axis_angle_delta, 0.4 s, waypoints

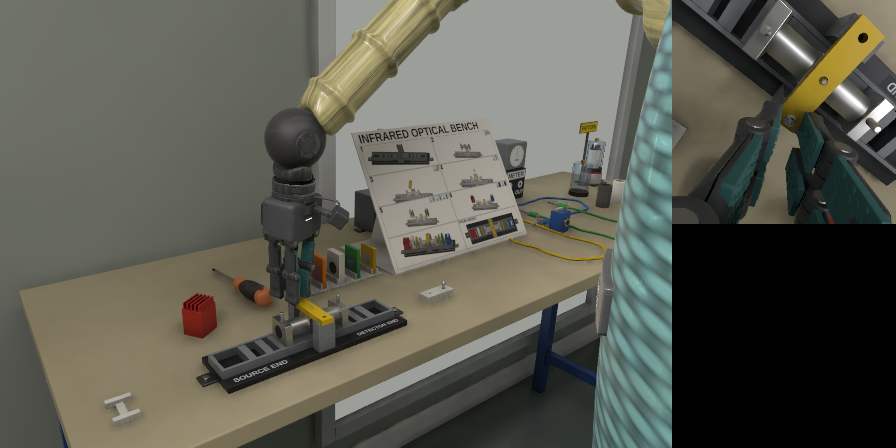R 616 -343 79, 7 0 -100, 9 100 0, 16. Camera 213 299 433, 43 -85 -32, -89 -45 0

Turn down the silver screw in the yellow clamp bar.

position: 0.0 0.0 0.0; rotation: -0.26 -0.33 -0.91 0.3; gripper: 0.6
